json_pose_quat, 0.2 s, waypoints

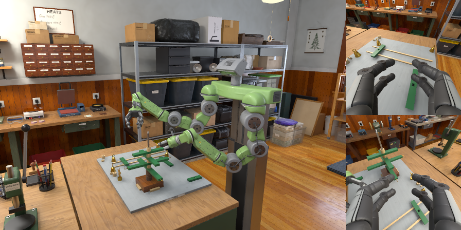R 612 -298 300, 41 73 -54, 87 -48 0, 37, tips 19 -26 147, 18 27 147, -18 27 147, -18 -26 147. L 449 -200 159, 29 -83 -47, -94 -33 0, 36, tips 18 26 147, 18 -26 146, -18 -26 147, -18 26 146. Base. Camera 1112 1104 749, -48 -84 -25, -87 49 0
{"right": {"position": [0.612, -0.298, 0.300], "rotation": [0.241, -0.756, -0.447, -0.413], "gripper": 0.037, "thumb": [0.019, -0.026, 0.147], "index": [0.018, 0.027, 0.147], "middle": [-0.018, 0.027, 0.147], "ring": [-0.018, -0.026, 0.147]}, "left": {"position": [0.449, -0.200, 0.159], "rotation": [0.297, 0.700, -0.496, 0.419], "gripper": 0.036, "thumb": [0.018, 0.026, 0.147], "index": [0.018, -0.026, 0.146], "middle": [-0.018, -0.026, 0.147], "ring": [-0.018, 0.026, 0.146]}, "base": [0.000, 0.000, 0.000]}

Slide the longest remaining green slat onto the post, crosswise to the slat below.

{"right": {"middle": [-0.018, 0.026, 0.147]}, "left": {"position": [0.425, -0.223, 0.117], "rotation": [0.349, 0.643, -0.548, 0.405], "index": [0.018, -0.026, 0.147]}, "base": [0.000, 0.000, 0.001]}
